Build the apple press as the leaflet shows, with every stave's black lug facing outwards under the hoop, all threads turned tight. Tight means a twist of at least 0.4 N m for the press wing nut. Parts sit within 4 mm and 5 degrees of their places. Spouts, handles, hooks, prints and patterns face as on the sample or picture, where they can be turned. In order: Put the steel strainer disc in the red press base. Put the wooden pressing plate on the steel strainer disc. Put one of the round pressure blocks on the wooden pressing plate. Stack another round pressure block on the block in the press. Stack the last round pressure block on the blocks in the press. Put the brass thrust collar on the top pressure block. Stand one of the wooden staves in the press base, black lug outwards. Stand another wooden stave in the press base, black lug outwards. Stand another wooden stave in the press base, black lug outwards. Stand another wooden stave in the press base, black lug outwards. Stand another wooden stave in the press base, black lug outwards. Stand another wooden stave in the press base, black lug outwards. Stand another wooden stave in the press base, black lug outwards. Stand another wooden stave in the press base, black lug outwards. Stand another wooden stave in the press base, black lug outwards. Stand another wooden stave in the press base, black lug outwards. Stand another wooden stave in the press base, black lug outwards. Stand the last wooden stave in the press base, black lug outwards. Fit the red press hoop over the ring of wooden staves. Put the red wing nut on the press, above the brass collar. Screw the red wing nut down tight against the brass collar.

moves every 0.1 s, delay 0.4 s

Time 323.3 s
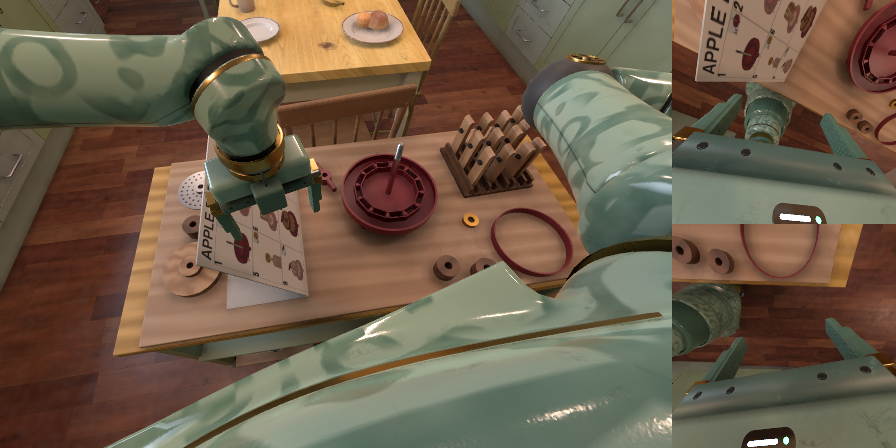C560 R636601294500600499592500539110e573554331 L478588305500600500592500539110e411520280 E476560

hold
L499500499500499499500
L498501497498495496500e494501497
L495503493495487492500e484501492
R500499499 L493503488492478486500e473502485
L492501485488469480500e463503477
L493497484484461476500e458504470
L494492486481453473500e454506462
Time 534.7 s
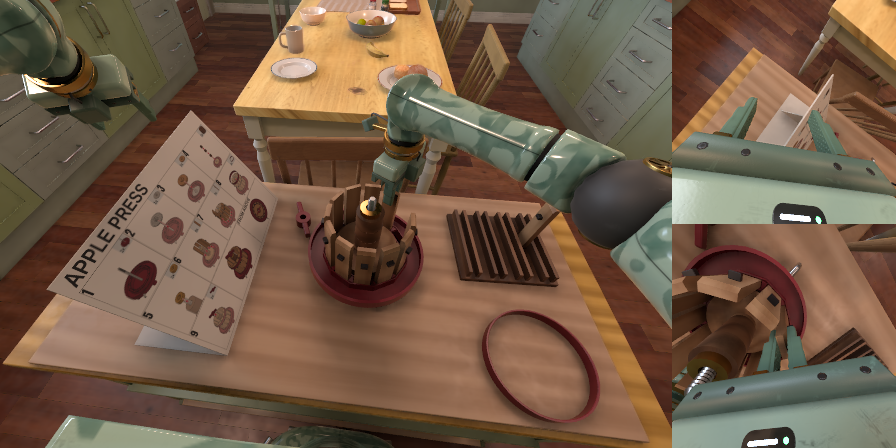C552 R530607355501600501562499579010e574549298 L409566363482582554595500531072e373535278 E507552

R500490499
R500481500
R501472500
R506471499500496500500
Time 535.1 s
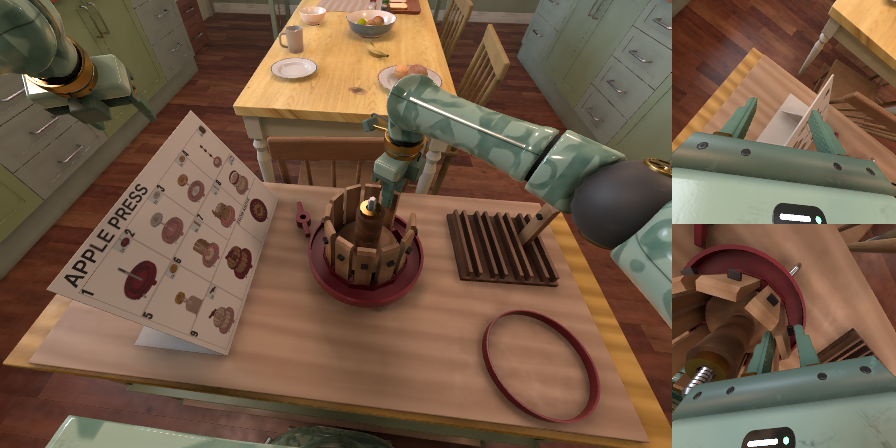C552 R530607355501600501562499579029e575549298 L409566363482582554595500531072e373534278 E507552

R512476498500490500500
R517484498500486500500
R521489498500483500500
R522491498500481500500
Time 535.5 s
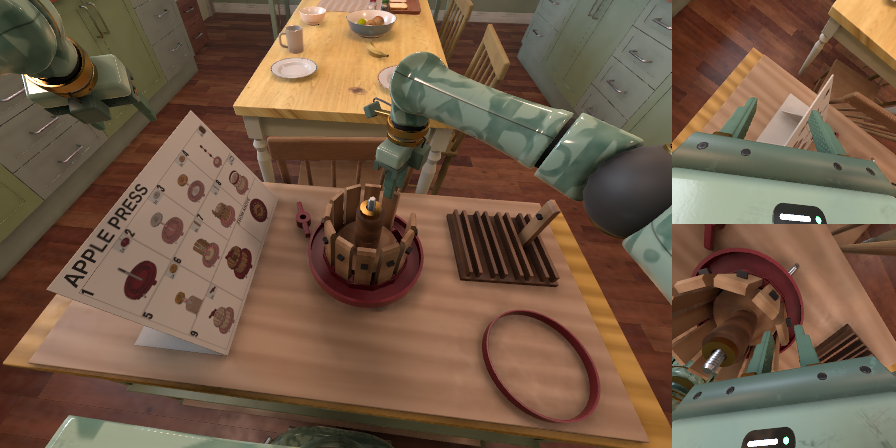C552 R531597355501600501560498580029e577544298 L409566363482582554595500531072e373534278 E507552

R522493498500481500500
R523495498500481500500
R523495498500481500500
R525496498500481500510
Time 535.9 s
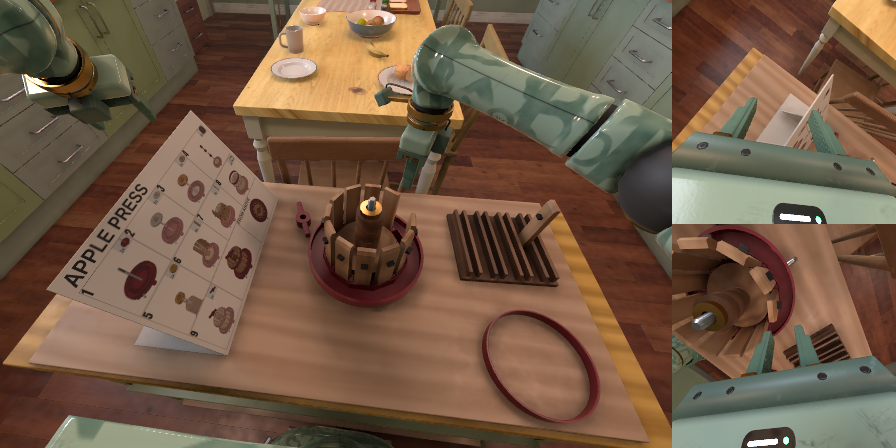C552 R538592354501600501542498591029e582542297 L409566363482582554595500531072e373534278 E507552

R526496498500482500500
R527497498500482500500
R528497498500481500500
R529498498500481499500
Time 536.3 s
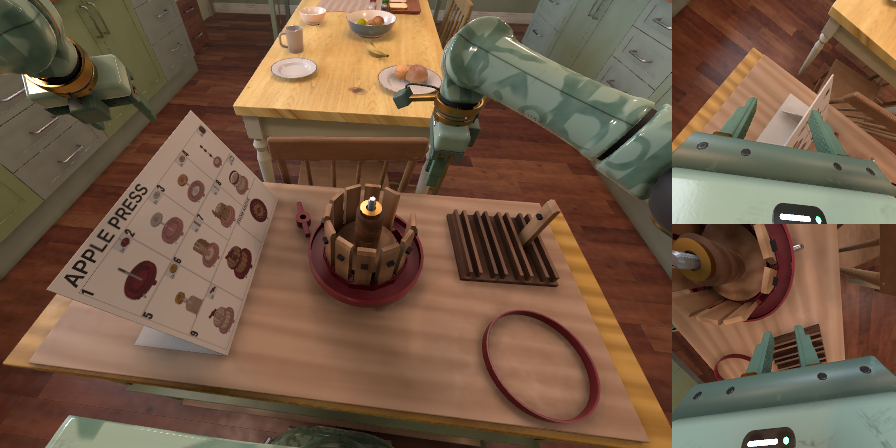C552 R550590353500600502511498599035e590543294 L409566363482582554595500531072e373534278 E507552

R530498498500481499500
R530499497500481500500
R530499497500481500500
R530500497500481500500
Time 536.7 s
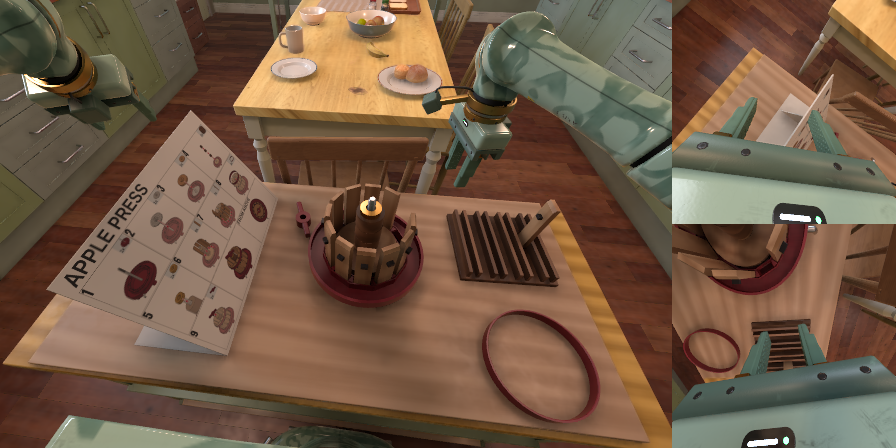C552 R560589353500600501487499599039e596544291 L409566363482582554595500531072e372534278 E507552

R531500498500481500500
R531501498500481500500
R530501498500481499500
R529502497500481499500
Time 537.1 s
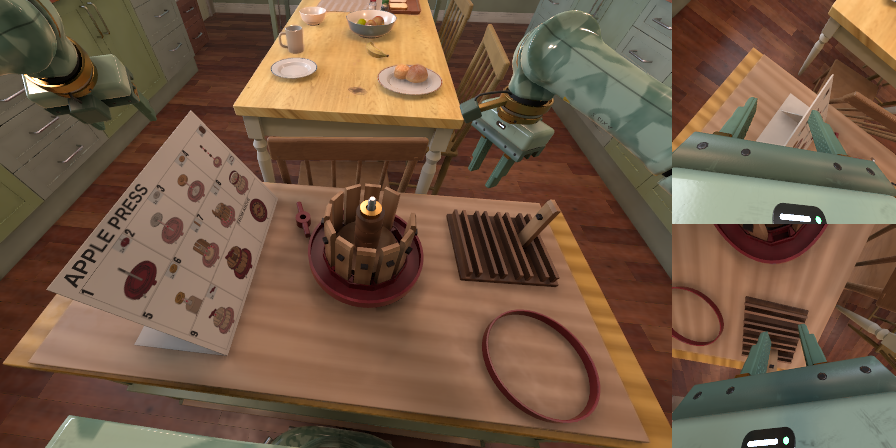C552 R574588352500600501457499590039e603546286 L408566363482582554595500531072e372534278 E507552

R528503497500481500500e507509493
R528503498501481500500
R527504498501481500500
R526504498500481500500
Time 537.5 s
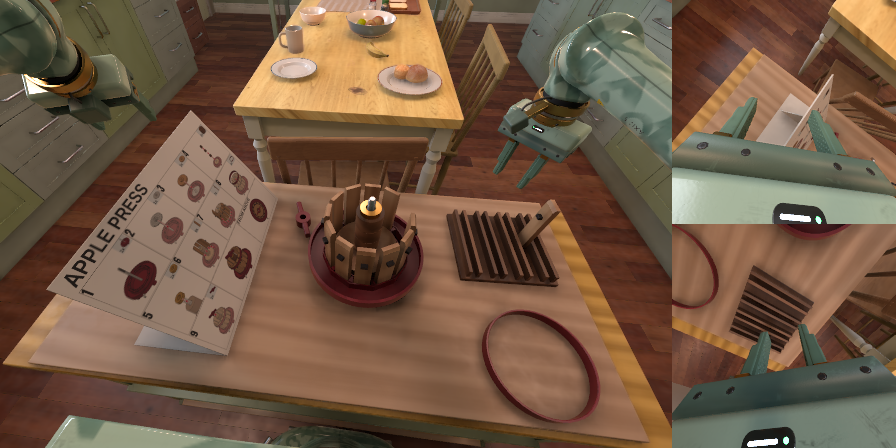C552 R586589351500600500436500577039e606548283 L408566363482582554595500531072e372535278 E507552

R524505497500481499500
R522505498500481499500
R522506498500481500500
R522508498500481500500
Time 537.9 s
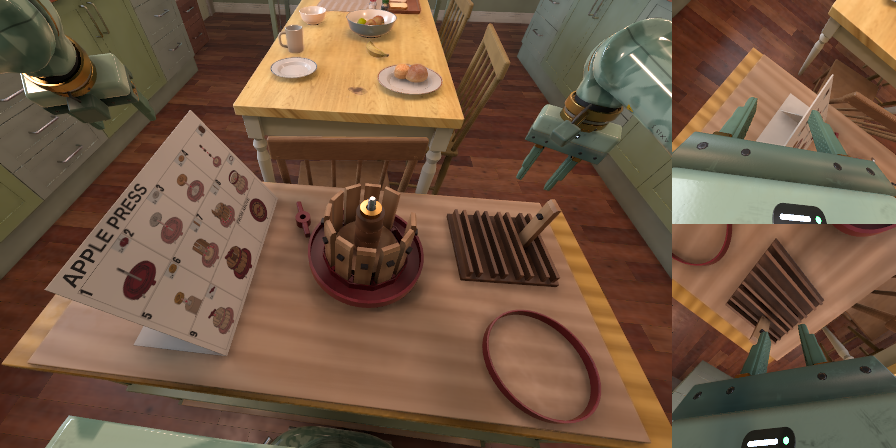C552 R598590350499600501417499555039e609550280 L408566363482582554595500531072e372534278 E507552

R522510498501482500500
R520512498501484499500
R516514498500487499500
R510512499500491500500
